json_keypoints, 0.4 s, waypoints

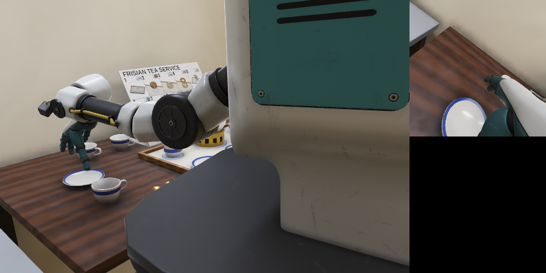R 694 -233 72, 0 0 -100, 96 -28 0, 96, tips 16 -7 125, 25 133 108, 4 127 120, -15 125 114, -35 118 91. Base. Camera -53 308 396, 51 -81 -30, -85 -53 -2
{"arm": {"points": [693.6, -232.8, 192.5, 638.2, -216.9, 72.3, 749.5, -249.5, 72.6], "thumb": [15.9, -7.1, 124.6], "index": [24.9, 132.7, 108.3], "middle": [3.5, 127.0, 120.2], "ring": [-15.0, 124.8, 113.8], "little": [-34.7, 118.4, 91.2]}, "base": [0.0, 0.0, 0.000]}

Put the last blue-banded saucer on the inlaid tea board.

{"arm": {"points": [693.0, -233.6, 141.0, 637.3, -217.7, 21.0, 748.6, -250.4, 21.0], "thumb": [15.9, -7.0, 124.7], "index": [25.1, 133.0, 108.6], "middle": [3.6, 127.1, 120.1], "ring": [-14.9, 124.8, 113.7], "little": [-34.9, 119.4, 90.1]}, "base": [0.0, 0.2, 0.000]}
